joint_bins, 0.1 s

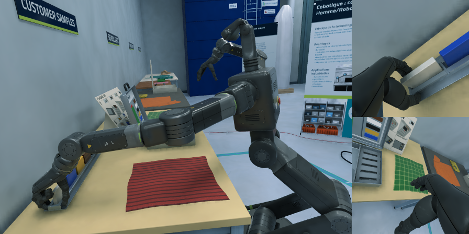R joints -9 110 59 130 -79 85 -124, 360 -270 1094, 0 0 -100, 100 0 0, 96, tips 15 -12 123, 21 106 124, 4 106 125, -13 107 122, -28 104 102. L joints 82 73 -78 46 87 -47 4, 512 733 821, 0 0 -100, -85 -52 0, 38, tips 17 -20 125, 25 -73 126, 7 -73 125, -10 -42 57, -22 -41 52. Torso joints 201. Base. Camera -141 1075 1245, 47 -84 -26, -88 -47 -7

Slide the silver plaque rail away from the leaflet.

128 128 128 128 128 128 128 255 128 128 128 128 128 128 128 128 128 128 128 128 128 128 128 128 128 128 127 129 128 127 109 128 129 128 128 127 128 128 127 128 128 128 128 128 128 128 128 128 128 128
